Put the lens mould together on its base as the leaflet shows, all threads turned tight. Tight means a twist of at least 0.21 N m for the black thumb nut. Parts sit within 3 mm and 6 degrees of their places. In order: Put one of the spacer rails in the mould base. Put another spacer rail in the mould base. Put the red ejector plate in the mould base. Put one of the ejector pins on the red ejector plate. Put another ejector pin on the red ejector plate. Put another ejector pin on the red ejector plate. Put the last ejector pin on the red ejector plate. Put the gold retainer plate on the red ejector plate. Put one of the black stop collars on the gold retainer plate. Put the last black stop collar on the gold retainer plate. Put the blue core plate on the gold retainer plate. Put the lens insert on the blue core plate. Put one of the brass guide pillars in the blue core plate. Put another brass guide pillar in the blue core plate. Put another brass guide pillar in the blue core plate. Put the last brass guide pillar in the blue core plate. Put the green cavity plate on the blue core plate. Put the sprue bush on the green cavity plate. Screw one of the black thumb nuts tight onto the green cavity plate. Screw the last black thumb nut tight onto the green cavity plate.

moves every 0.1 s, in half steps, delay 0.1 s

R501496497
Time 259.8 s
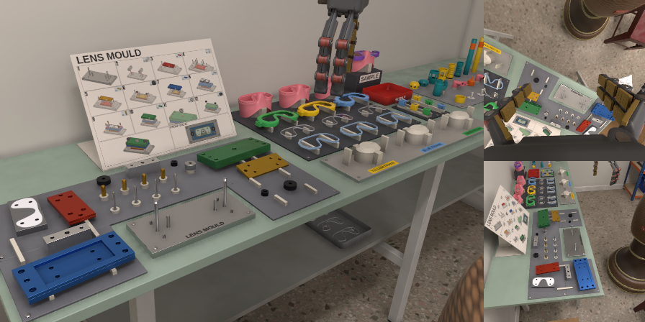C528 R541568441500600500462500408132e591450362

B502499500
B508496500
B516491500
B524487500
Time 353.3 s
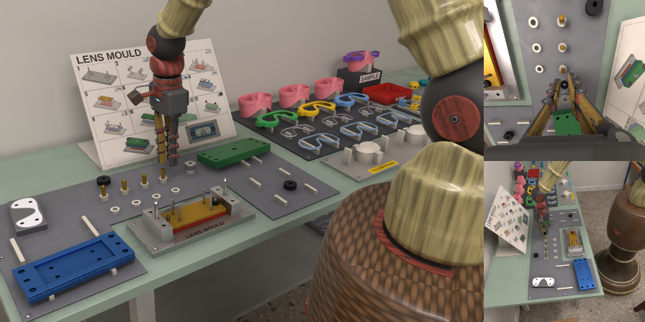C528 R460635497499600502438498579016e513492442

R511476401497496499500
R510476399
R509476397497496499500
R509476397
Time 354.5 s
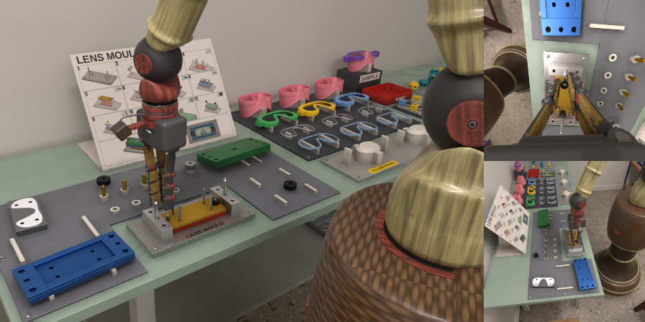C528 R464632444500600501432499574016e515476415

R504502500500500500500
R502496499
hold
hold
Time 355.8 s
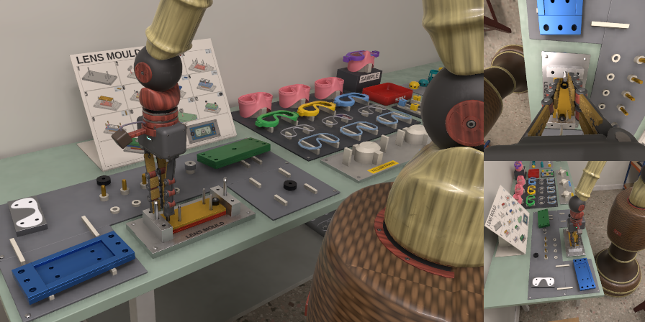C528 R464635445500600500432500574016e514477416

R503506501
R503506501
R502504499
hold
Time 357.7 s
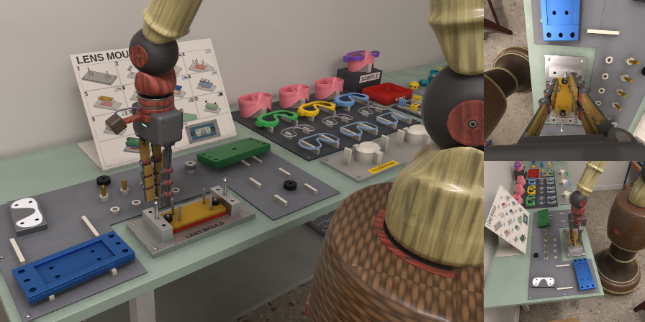C528 R461626442499600501433499574025e517473412

R426512432499502498540
R424528428500502500540
R427528429499502503540
R427526429499502503540
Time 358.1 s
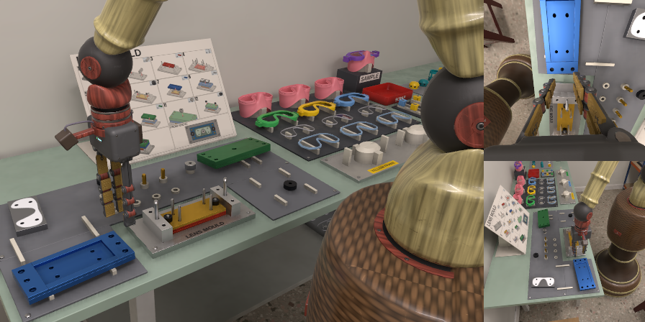C528 R445629427501600501434500575044e508477405

R430526432499502503540
R441526444499502503539
R458522461
R479512481
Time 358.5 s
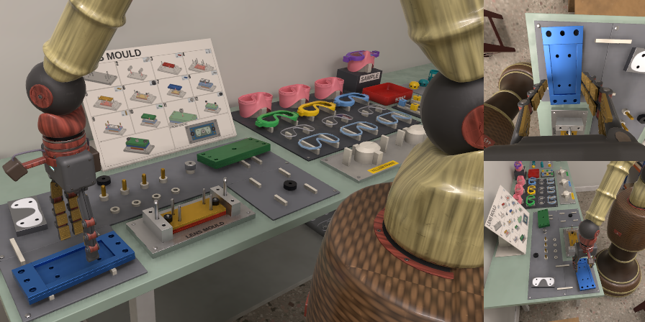C528 R430635414500600501435499576079e497484399

R496502496
hold
hold
hold
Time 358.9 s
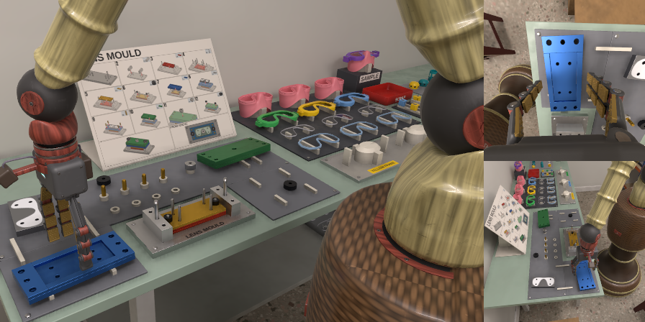C528 R429636412500600501435499576096e495486397

R503498501
hold
R504498503
hold
hold
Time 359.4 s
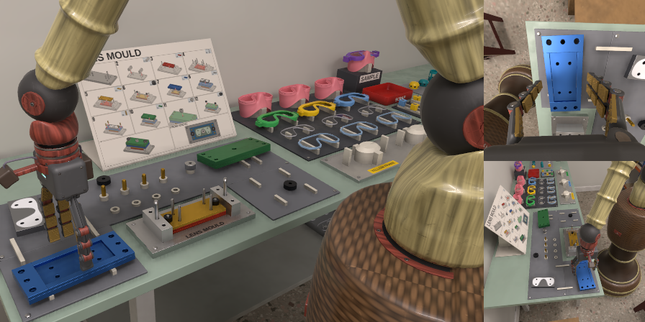C528 R429637412500600501435499576096e495487398

R503496501
hold
R503504501
R503522501
R503532501
R503530501
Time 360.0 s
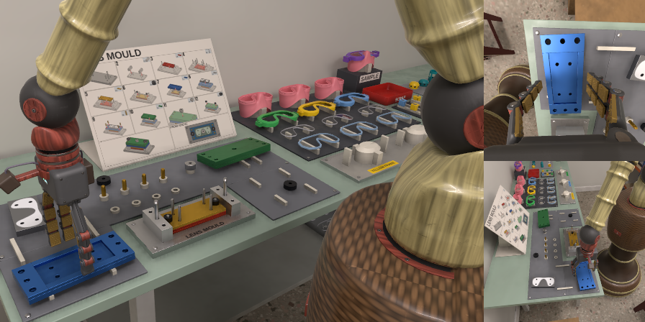C528 R429640412500600500435499576096e494488398

R503518501
hold
R503498501
R503496501
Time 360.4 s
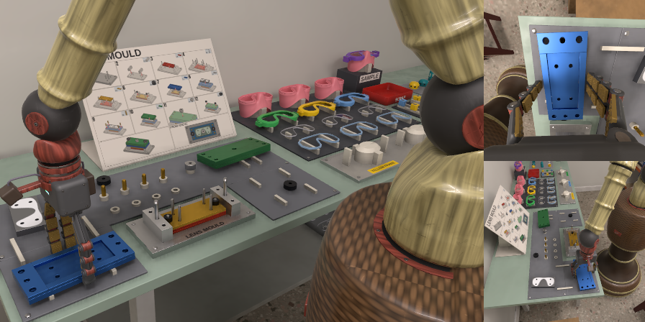C528 R429644412500600501435499576096e491491398

R503496501500502500473
hold
hold
hold
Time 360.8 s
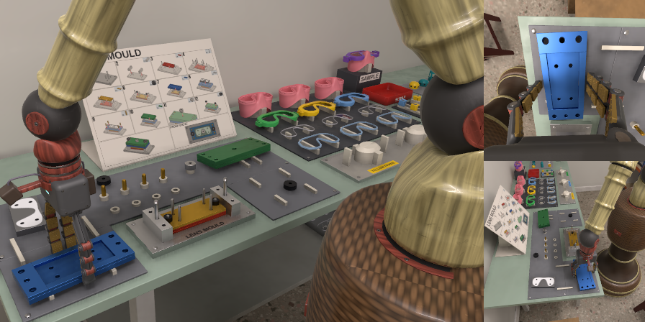C528 R429644412500600501436499577095e491491398

hold
hold
hold
hold
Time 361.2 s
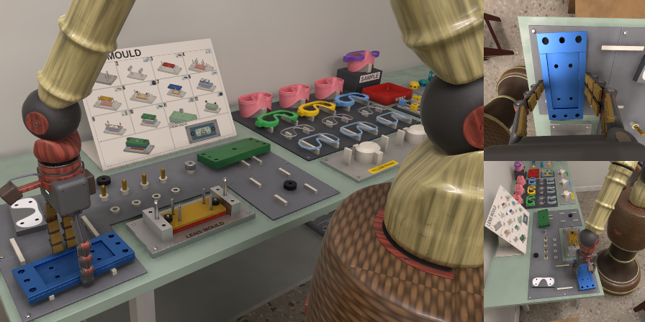C528 R429644412500600501436499577084e491491398

hold
hold
hold
hold
R508474507
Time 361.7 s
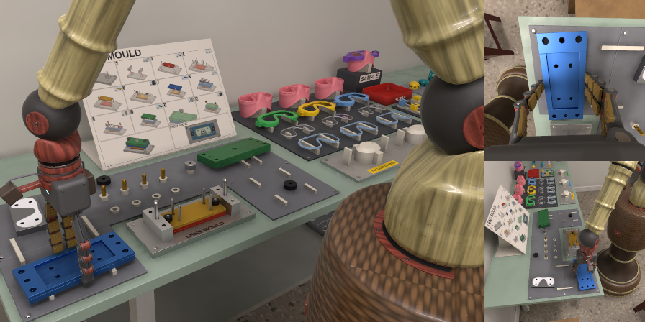C528 R429644412500600501436499577084e492491398

R516448514
R529424528
R546416539500502500500
R557424548499504498500
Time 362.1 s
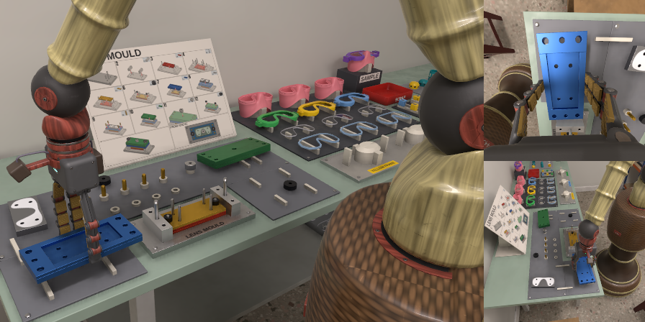C528 R434634416499600501436499577084e497484399

R561438555499504498500
R566458561
R572474565500502500500
R577486565502504499500
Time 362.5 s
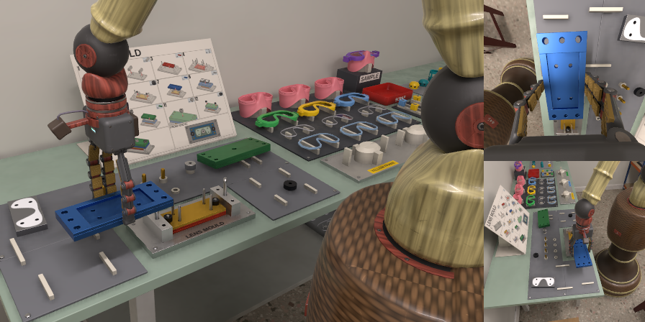C528 R449623430499600500438500578084e513473405

R577490565502504499500
R575492565
R576492567499502498500
R575494565501504497500
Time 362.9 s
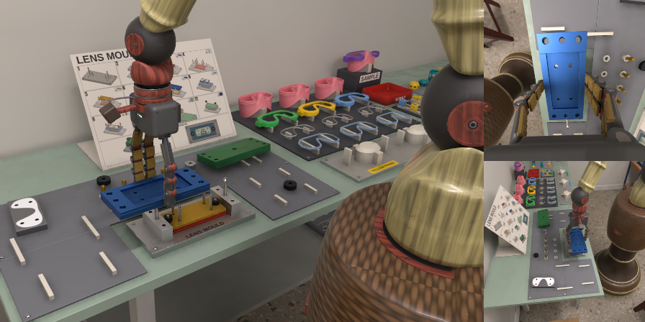C528 R466622444499600500439500580084e521470411

R568498560502504499500
R553508543
R534516528
R515512513
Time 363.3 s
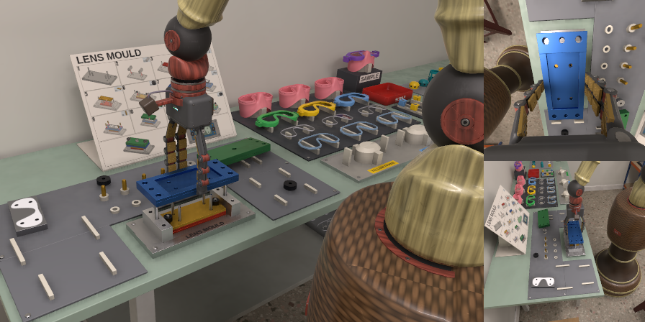C528 R477624454499600500441500581084e526469416

hold
hold
hold
hold
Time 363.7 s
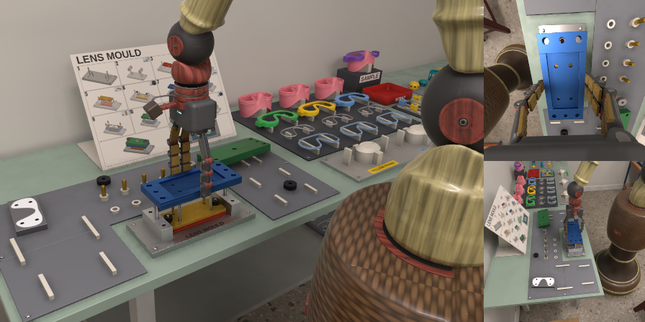C528 R477625455500600501441499581084e525471417

hold
hold
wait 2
R501500497
R501508497
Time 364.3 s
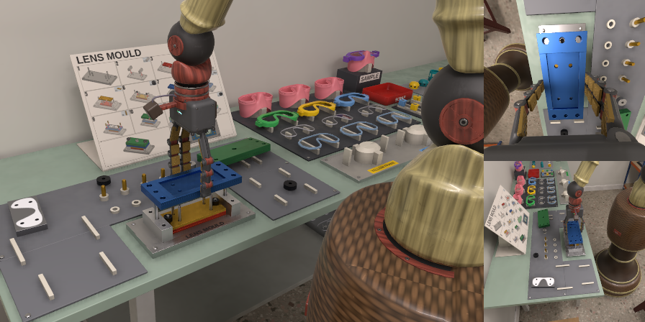C528 R477625455500600501441500581084e525471417

R502512499
R502508499
R502500499
hold
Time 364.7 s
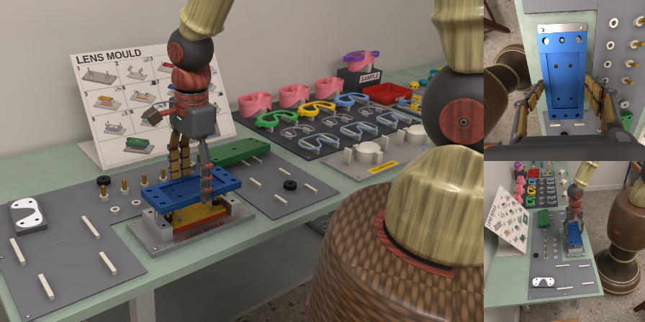C528 R477629455500600500441500581084e524472419

R502494499
hold
R502496499
R502500499
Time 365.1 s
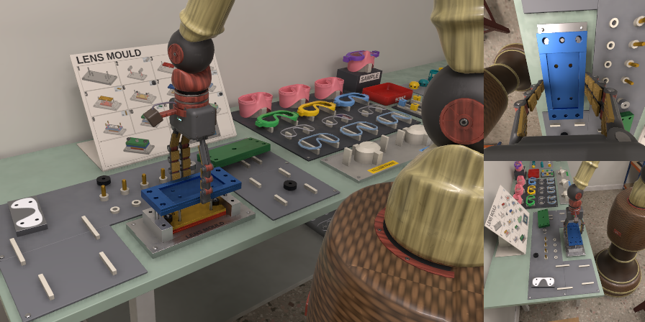C528 R477629455500600501441499581084e524473419

R502506499
R502508499
R501506497
R501502497
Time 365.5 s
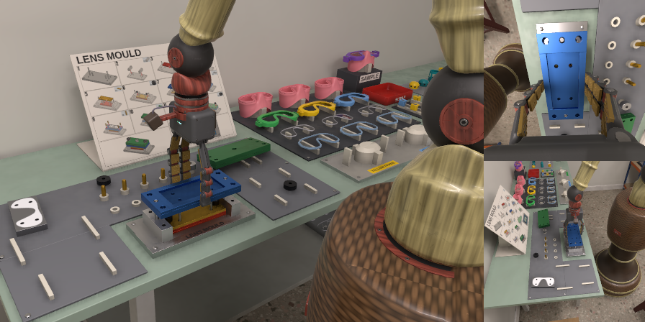C528 R477631455500600501441500581084e522474420

hold
hold
hold
R502504499
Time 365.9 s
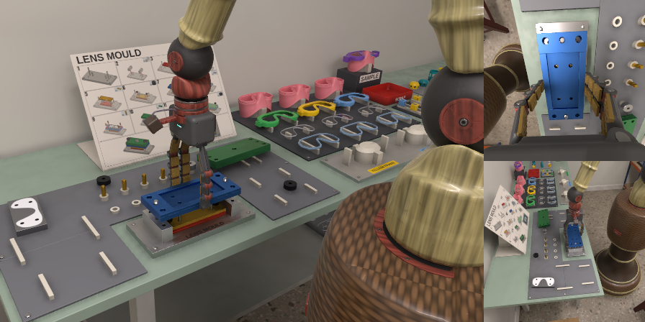C528 R477632455500600501441499581084e522475420

R502516499
R502520499
R502514499
hold
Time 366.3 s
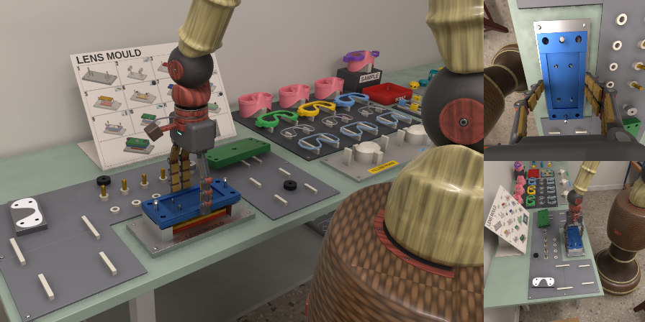C528 R477637455500600500441500581084e520477421

hold
hold
R502498499500500500514
hold
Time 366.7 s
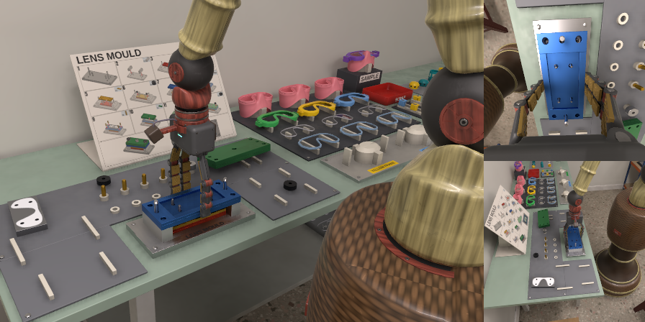C528 R477637455500600501441499581084e520477422

hold
hold
hold
hold
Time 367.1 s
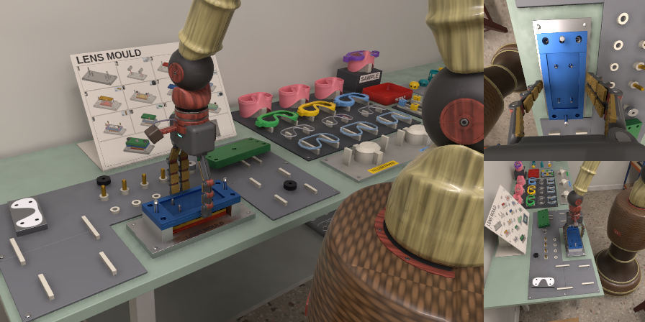C528 R477637455500600501441499581097e519478422

hold
hold
R496472500500496500500
R482448500500490500472
R448454499500474500500
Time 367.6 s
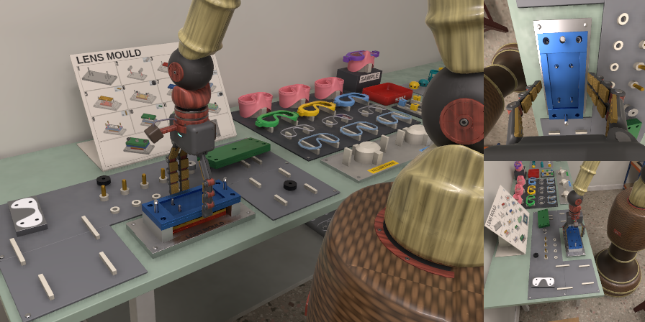C528 R477635455500600501440500580098e520477421

R415476495500458500500
R395494496500450500500
R394500497500450500500
R399504499498450501500
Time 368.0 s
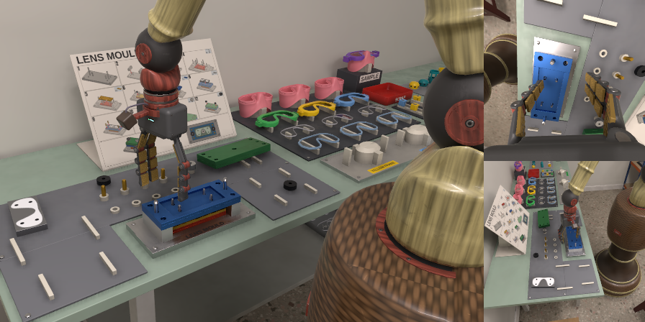C528 R460629454500600501420500560086e514478419

R401506498499450503500
R401510498499450503500
R400512496501450502500
R399512499501450502500
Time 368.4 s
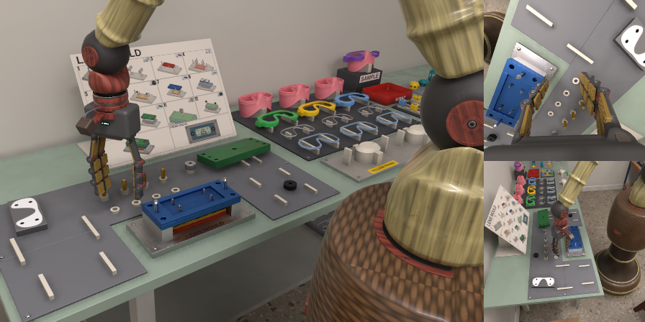C528 R438631454501600500403501526070e502487419

R399512499499450503500
R399512499499450503500
R401512498499450503500
R401512498499450503500
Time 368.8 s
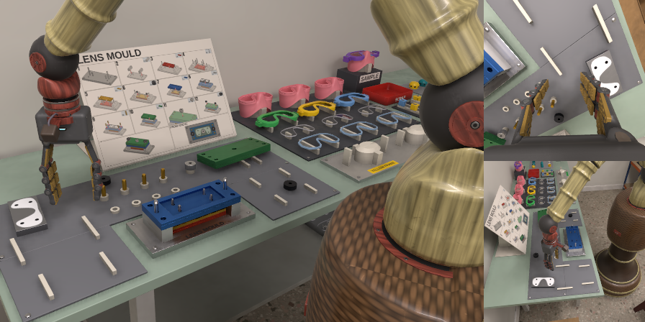C528 R415635454501600500401501488070e489499419

R405512498499452503500
R422514501501462502500
R445514501502472504500
R473508500500486504500
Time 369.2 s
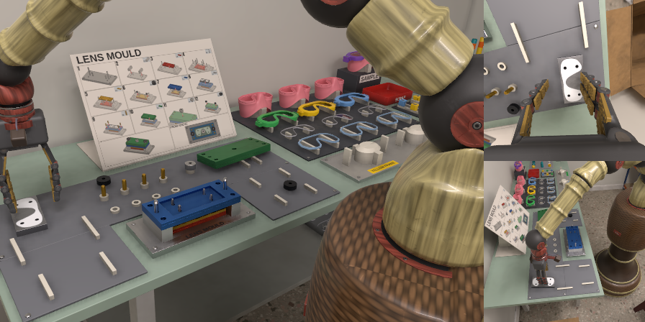C528 R394638453501600500411501455070e478515419

R496498500499496503500
hold
hold
hold
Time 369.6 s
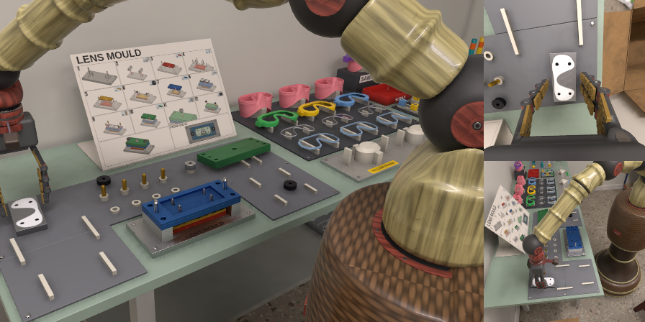C528 R390639453500600500414500448070e476519419

hold
R502498504
hold
hold
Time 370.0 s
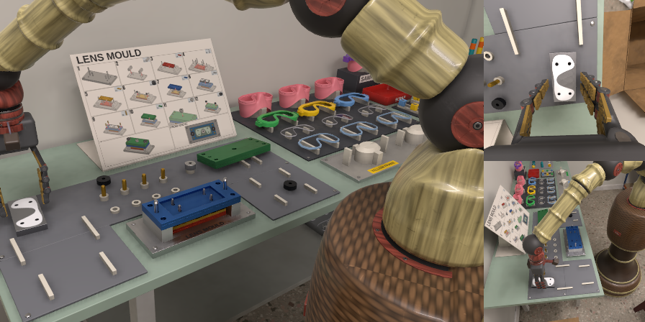C528 R390640453500600500414500449070e476519419

hold
R504506500
R504518500
R504522500
R503514501
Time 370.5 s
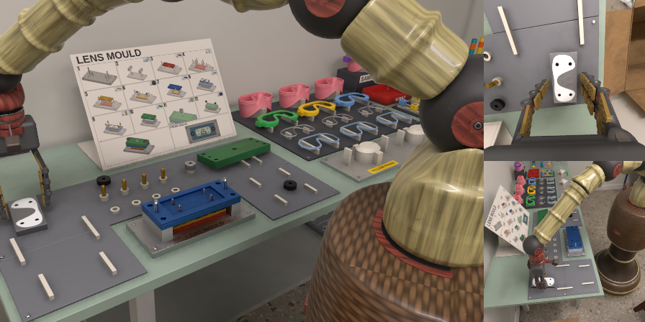C528 R390642453500600500414500449070e476520419

R503504501
hold
R504496498500500500473
hold
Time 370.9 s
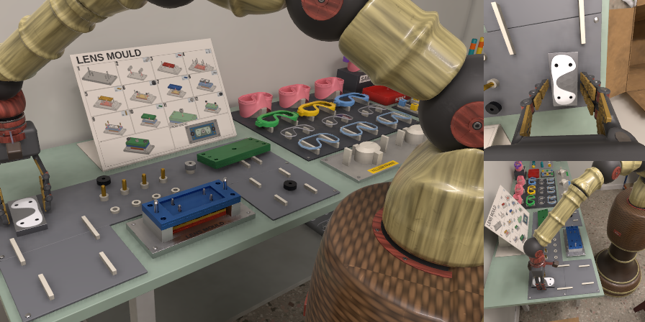C528 R390644453500600500414500449070e476522419

hold
hold
hold
hold
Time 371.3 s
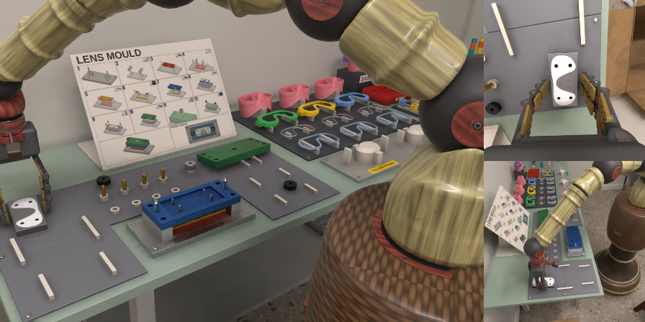C528 R390644453500600500414500449068e475522419

hold
hold
hold
hold
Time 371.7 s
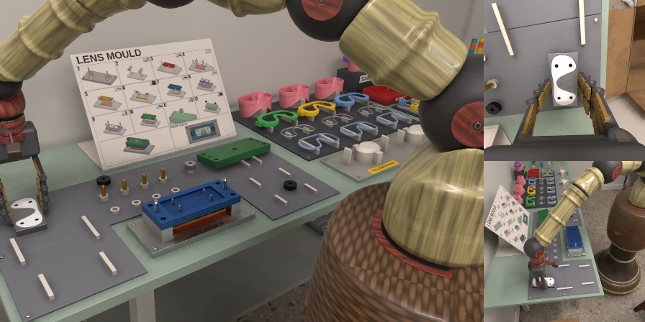C528 R390644453500600500414500449058e475522419

hold
hold
R528484502501486502500
R556470501501470502500
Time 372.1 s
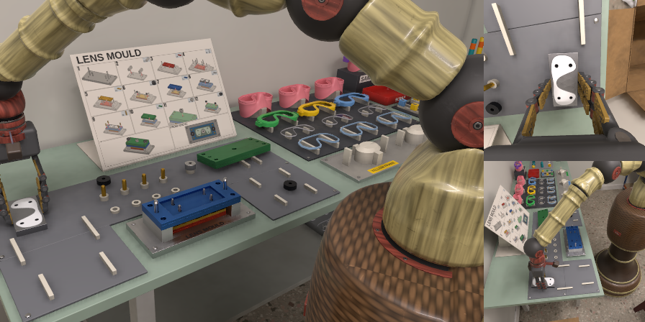C528 R390644453500600500414500449057e475522419

R581454502500456500500
R591444504500448500500
R598446505499446498500
R600454504499444498500
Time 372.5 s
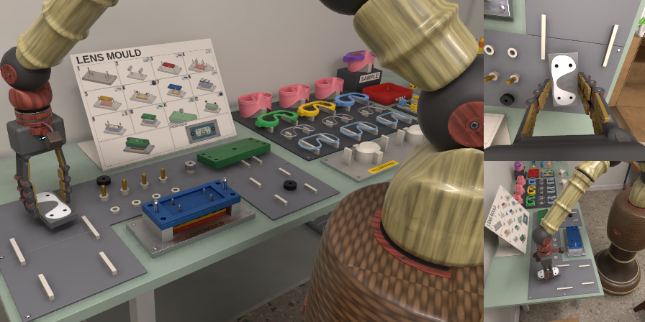C528 R406638453499600501434500425057e485506419

R599460502499444498500
R599464502501444497500
R600462504501444497500
R602462503499446498500
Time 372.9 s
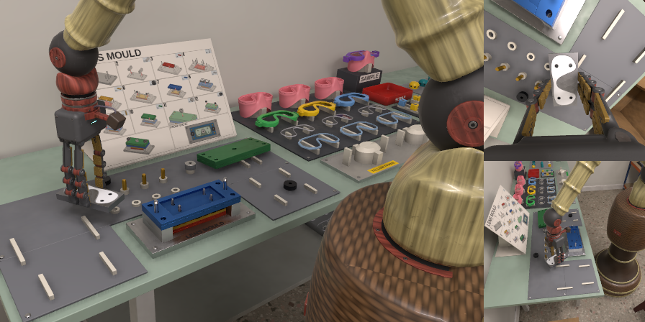C528 R428631454499600501471500404057e498490418

R602462503499446498500
R602466503501444497500
R602472503501444497500
R601476501499446498500
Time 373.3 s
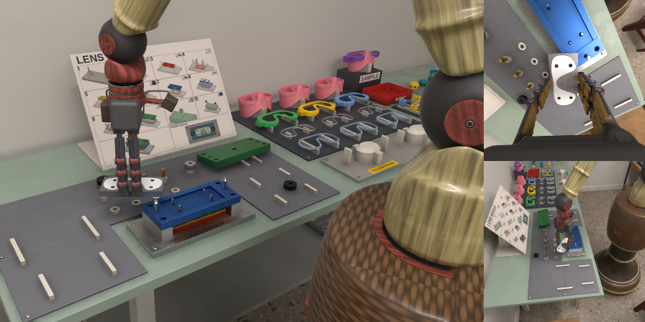C528 R450625454499600501512501401057e512478417

R601482501499446498500
R595488502501450497500
R572498502501464497500
R545508500500478500500
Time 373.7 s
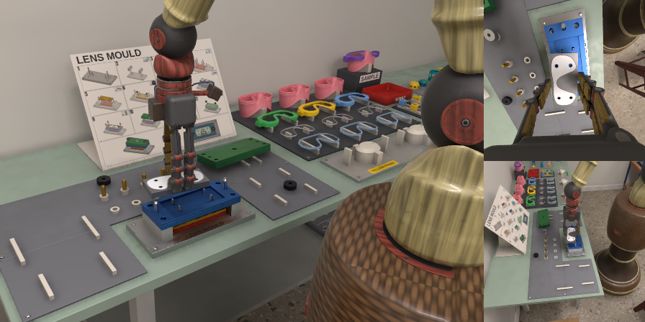C528 R474623455499600501553501415057e526470416

R518518500500490500500
R504520500
R502510499
R502496499500500500500
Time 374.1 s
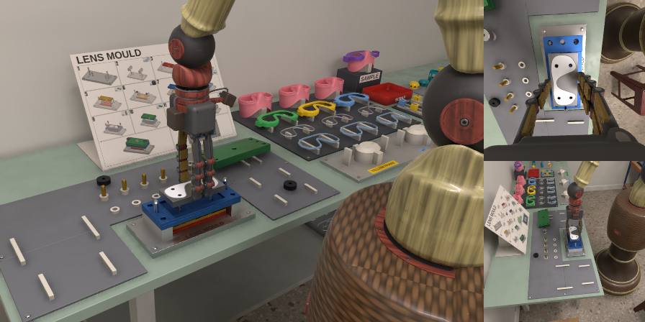C528 R477628455499600501559501419057e525472418

hold
hold
Re481496512
R502494499
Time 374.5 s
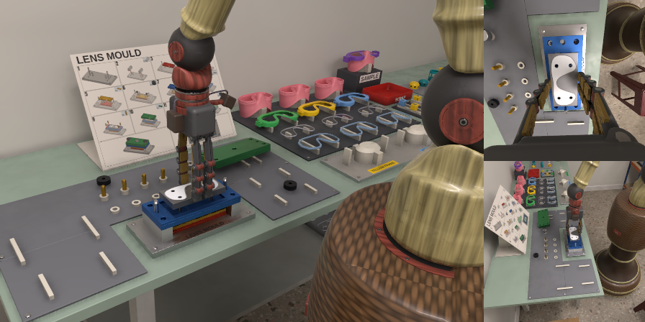C528 R477628455499600500559501419057e525472418

R502498499499500498500
R502502499497500495500
R502504499497500495500
R502504499498500492500
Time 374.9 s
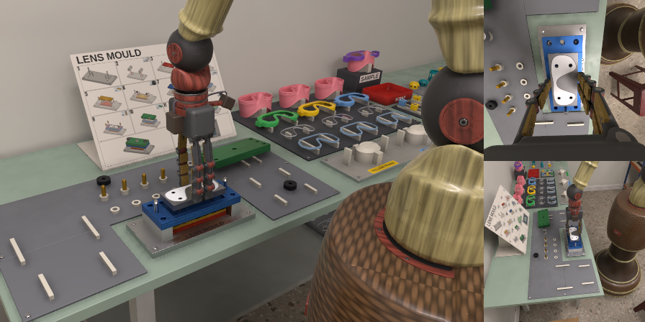C528 R477629455501600499559499419057e523473419

R504506498498500492500
R501508497
R501508497501500497500
R501508497504500503500
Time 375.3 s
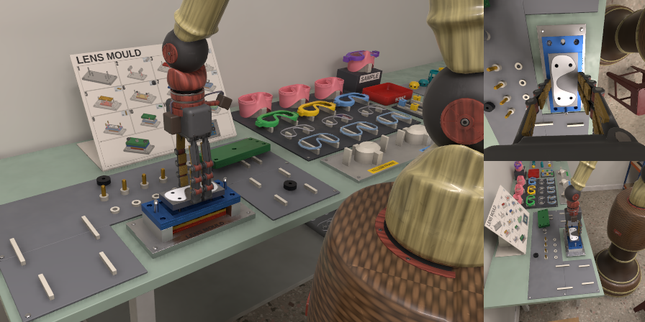C528 R477630455503600498559496420058e521474421

R504508498504500504500
R504510498504500504500
R504504498
hold
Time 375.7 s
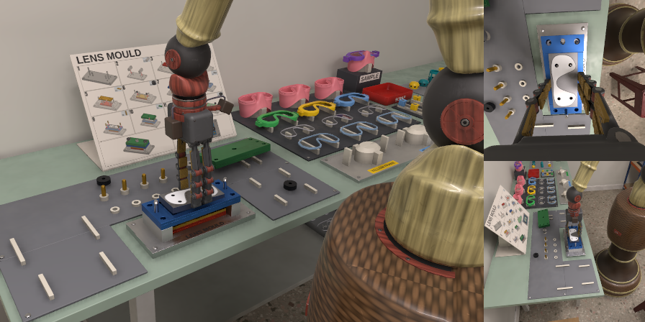C528 R477632455502600501559499419058e521474420

hold
R504490498502500499500
R503482496502500495500
R501478497504500496500
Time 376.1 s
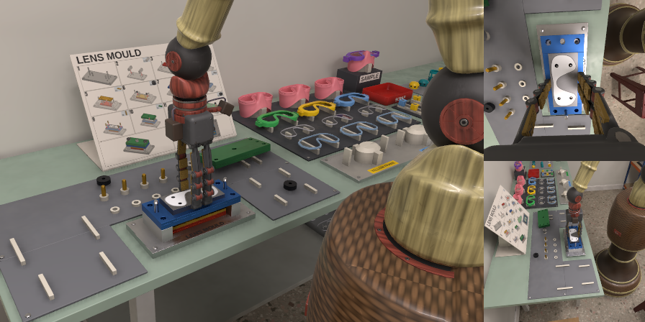C528 R477632455502600501559500419057e521474420

R499480498506500499500
R502490499507500501500
R503498501507500501500
R501500497
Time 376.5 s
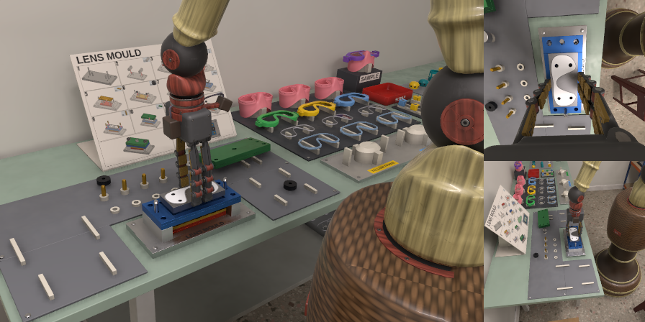C528 R477630455503600505559502419057e521473418

R500496496
R499496498497500499500
R502498499493500499500
R501500502493500499500
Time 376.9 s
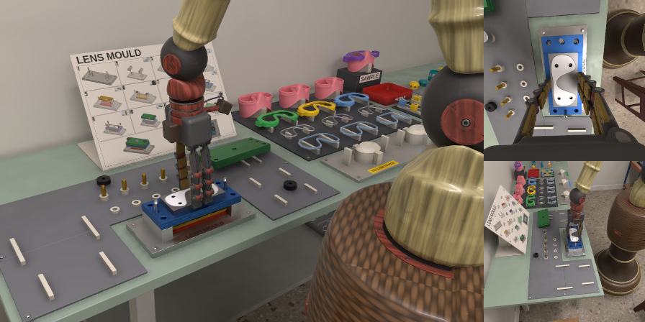C528 R477631454504600506559503419057e521474418

R502500504496500500500
Re485504514
R502494499498500501500
hold
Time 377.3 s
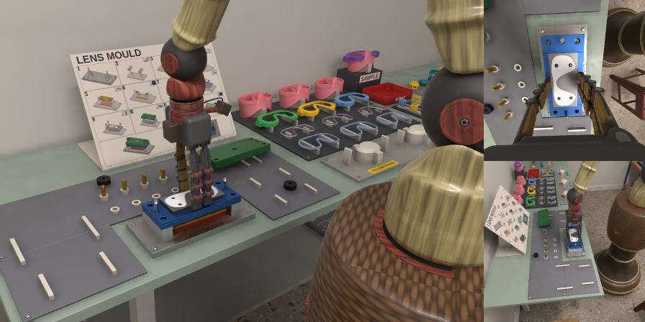C528 R477632455504600502559499419057e520475420

hold
R502500499500500500513
hold
hold
